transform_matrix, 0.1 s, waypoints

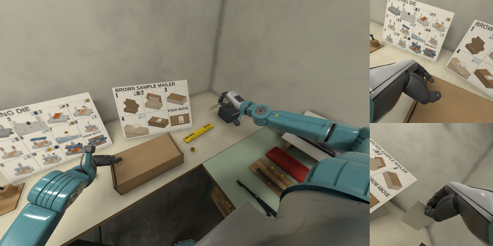R 532 -507 205, 74 -5 -67, 67 -4 74, 0, tips 15 41 123, 21 51 125, 4 53 125. L 518 57 133, 29 -70 -65, -78 -57 27, 17, tips 15 -25 124, 16 -70 125, 7 -43 74. Base. Head -31 42. Camera 140 -43 569, 64 -38 -67, -51 -86 0
right matrix: 0.057 0.667 0.743 0.532 0.998 -0.035 -0.045 -0.507 -0.004 0.744 -0.668 0.205; gripper: 0.000; thumb: 0.015 0.041 0.123; index: 0.021 0.051 0.125; middle: 0.004 0.053 0.125
left matrix: 0.558 -0.776 0.294 0.518 -0.422 -0.571 -0.705 0.057 0.715 0.269 -0.646 0.133; gripper: 0.017; thumb: 0.015 -0.025 0.124; index: 0.016 -0.070 0.125; middle: 0.007 -0.043 0.074
base: 0.000 0.000 0.000
head: -0.540 0.732

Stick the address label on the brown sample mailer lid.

right matrix: 0.057 0.680 0.731 0.532 0.998 -0.041 -0.039 -0.445 0.003 0.732 -0.681 0.208; thumb: 0.016 0.049 0.120; index: 0.020 0.044 0.122; middle: 0.004 0.049 0.123
left matrix: 0.557 -0.807 0.197 0.527 -0.457 -0.496 -0.739 0.024 0.694 0.321 -0.644 0.138; thumb: 0.015 -0.024 0.124; index: 0.015 -0.070 0.125
base: 0.001 0.000 0.000
